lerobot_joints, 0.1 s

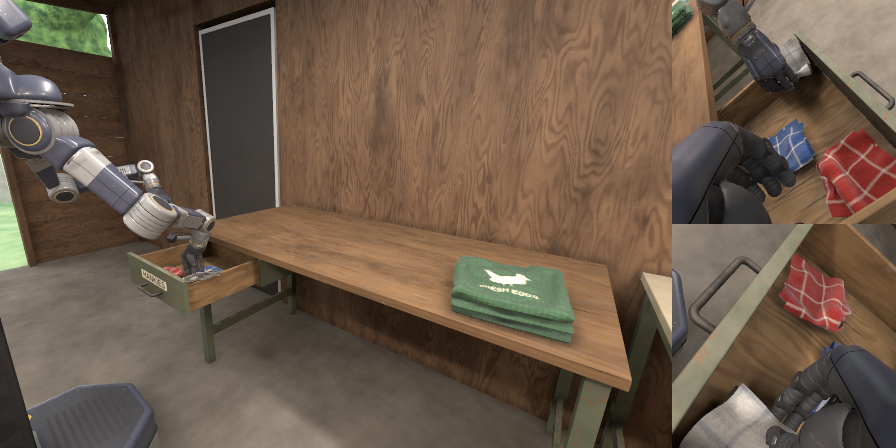R joints 45 47 -98 69 76 -58 -67, 437 -131 730, 0 -19 -98, -1 98 -19, 0, tips 16 41 123, 21 57 125, 4 56 125, -12 53 122, -27 54 109. L joints 51 46 -64 77 77 -90 -76, 471 204 882, 0 0 -100, -1 100 0, 30, tips 15 -24 124, 21 -70 125, 4 -70 125, -13 -70 121, -27 -72 109. Torso joints 624. Base. Camera -85 -1232 1243, 75 60 -26, 63 -78 2
{"right_j1.pos": 44.8, "right_j2.pos": 47.3, "right_j3.pos": -97.9, "right_j4.pos": 69.5, "right_j5.pos": 76.2, "right_j6.pos": -57.7, "right_j7.pos": -67.1, "right_grip.pos": 0, "right_thumb_x.pos": 15.6, "right_thumb_y.pos": 41.2, "right_thumb_z.pos": 122.9, "right_index_x.pos": 20.8, "right_index_y.pos": 56.7, "right_index_z.pos": 125.2, "right_middle_x.pos": 4.0, "right_middle_y.pos": 56.2, "right_middle_z.pos": 124.8, "right_ring_x.pos": -12.3, "right_ring_y.pos": 52.7, "right_ring_z.pos": 121.8, "right_little_x.pos": -27.5, "right_little_y.pos": 54.3, "right_little_z.pos": 109.3, "left_j1.pos": 51.4, "left_j2.pos": 45.9, "left_j3.pos": -63.8, "left_j4.pos": 77.2, "left_j5.pos": 76.6, "left_j6.pos": -90.3, "left_j7.pos": -75.6, "left_grip.pos": 31, "left_thumb_x.pos": 14.9, "left_thumb_y.pos": -24.4, "left_thumb_z.pos": 124.1, "left_index_x.pos": 21.2, "left_index_y.pos": -69.6, "left_index_z.pos": 125.3, "left_middle_x.pos": 4.0, "left_middle_y.pos": -69.6, "left_middle_z.pos": 124.9, "left_ring_x.pos": -12.6, "left_ring_y.pos": -70.0, "left_ring_z.pos": 121.4, "left_little_x.pos": -27.2, "left_little_y.pos": -72.1, "left_little_z.pos": 109.1, "t1.pos": 624.4, "forward.pos": 0.0, "left.pos": 0.0, "turn_left.pos": 0.0}

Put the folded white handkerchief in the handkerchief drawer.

{"right_j1.pos": 40.6, "right_j2.pos": 47.2, "right_j3.pos": -98.5, "right_j4.pos": 68.2, "right_j5.pos": 72.6, "right_j6.pos": -56.6, "right_j7.pos": -62.2, "right_grip.pos": 0, "right_thumb_x.pos": 15.9, "right_thumb_y.pos": 48.3, "right_thumb_z.pos": 120.3, "right_index_x.pos": 20.5, "right_index_y.pos": 51.2, "right_index_z.pos": 123.4, "right_middle_x.pos": 4.1, "right_middle_y.pos": 54.3, "right_middle_z.pos": 123.9, "right_ring_x.pos": -12.3, "right_ring_y.pos": 52.2, "right_ring_z.pos": 121.6, "right_little_x.pos": -27.4, "right_little_y.pos": 54.9, "right_little_z.pos": 109.3, "left_j1.pos": 51.5, "left_j2.pos": 45.9, "left_j3.pos": -63.8, "left_j4.pos": 77.2, "left_j5.pos": 76.6, "left_j6.pos": -90.3, "left_j7.pos": -75.6, "left_grip.pos": 32, "left_thumb_x.pos": 15.0, "left_thumb_y.pos": -24.7, "left_thumb_z.pos": 124.1, "left_index_x.pos": 21.2, "left_index_y.pos": -68.9, "left_index_z.pos": 125.3, "left_middle_x.pos": 4.1, "left_middle_y.pos": -69.0, "left_middle_z.pos": 124.9, "left_ring_x.pos": -12.6, "left_ring_y.pos": -69.7, "left_ring_z.pos": 121.4, "left_little_x.pos": -27.5, "left_little_y.pos": -71.5, "left_little_z.pos": 109.1, "t1.pos": 624.4, "forward.pos": 0.0, "left.pos": 0.0, "turn_left.pos": 0.0}
